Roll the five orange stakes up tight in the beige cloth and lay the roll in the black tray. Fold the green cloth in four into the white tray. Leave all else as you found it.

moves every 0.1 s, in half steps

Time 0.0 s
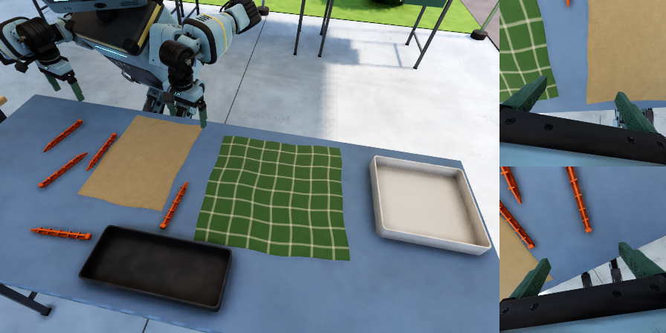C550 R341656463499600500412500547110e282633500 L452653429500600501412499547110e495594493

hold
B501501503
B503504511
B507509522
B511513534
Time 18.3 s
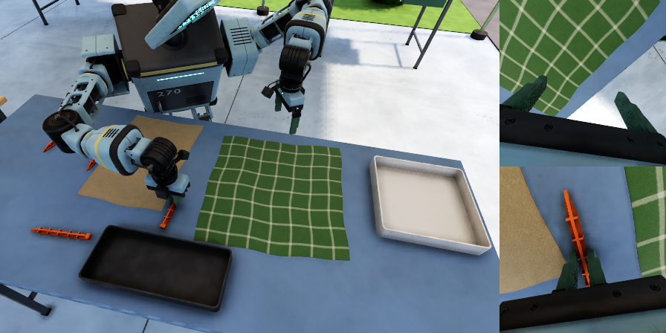C550 R444688371500600500597500475016e373640400 L532655433500600500467500594110e553590506

R500454500
R496440504
R487438511500502500500
R468448528500518500500e464472502
R447464545500538500500e436478504
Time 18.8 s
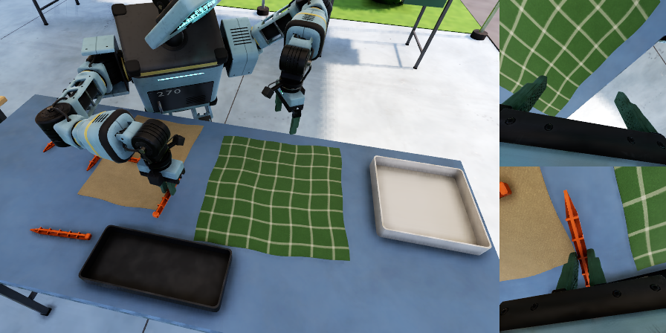C550 R441674374500600499595500470016e370634400 L532655433500600500467500594110e553590506

R434480556502560500500
R432492562502578500500
R432498562502586500500
R430498561502588500500
R430500561502588500500e426496521
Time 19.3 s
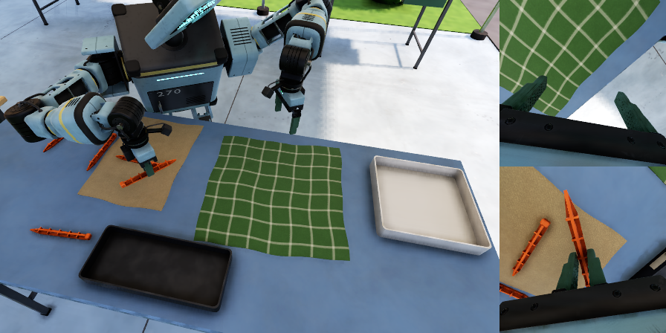C550 R423671390501600499554499416016e349633403 L532655433500600500467500594110e553590506

R432500562502588500500e428492525
R434500560502588500500e432492528
R438504554502584500500e434498530
R451530543504562500500e450510525
R468552528502538500500
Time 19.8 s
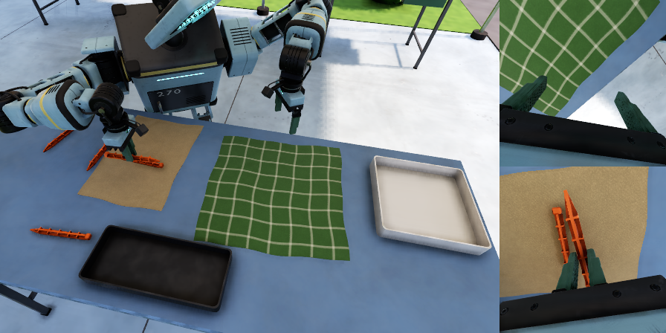C550 R408671404500600499488499401016e331633411 L532655433500600500467500594110e553591506

R483564515
R496562506502504500500
R500550500
R500532500
R500516500
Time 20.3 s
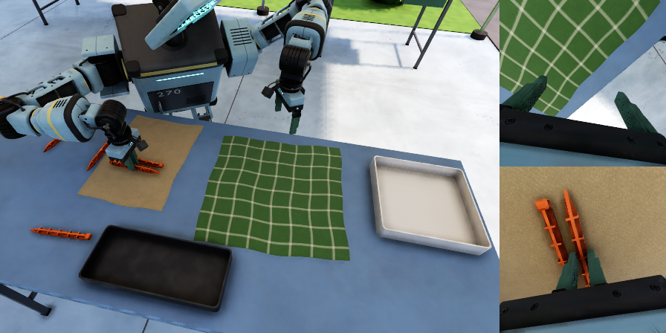C550 R405687406500600501477501403016e328639412 L532655433500600500467500594110e553591506

hold
hold
hold
R500500500498500500510
R500500500498500500507
hold
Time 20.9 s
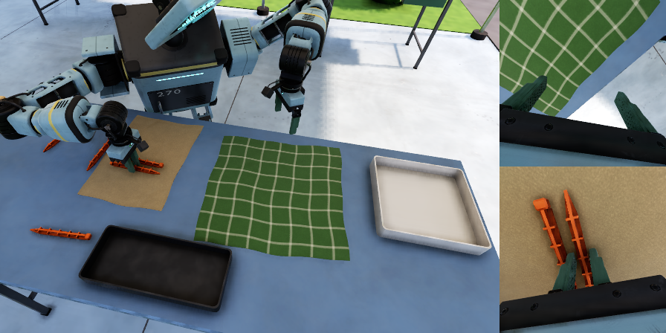C550 R405688407500600500477500403022e328640412 L532655433500600500467500594110e553591506

hold
R498484498
R494456494
R482434475
R461424447e481466515
